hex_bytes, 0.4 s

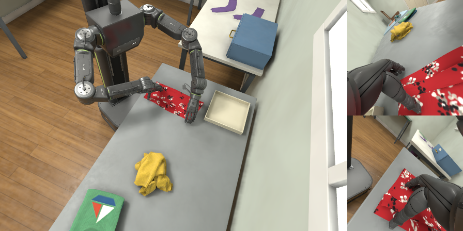R -30 983 781, -2 100 -2, 55 3 84, 81, tips 12 -11 103, 18 86 105, 3 91 105, -10 90 102, -23 86 87. L 185 983 638, -1 100 -5, 23 5 97, 81, tips 13 10 103, 18 -89 104, 3 -89 105, -11 -90 103, -23 -86 87. Base. Camera 1797, 8 84 54, 99 -10 0

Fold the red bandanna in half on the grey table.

8188446F87F17FF7F311A80285280A7FE7B48138017BC8028007AC8017FF7B181D7CC8446F27FF80281D27280076A81E7FF8568118008398008008428007FC843825800800800
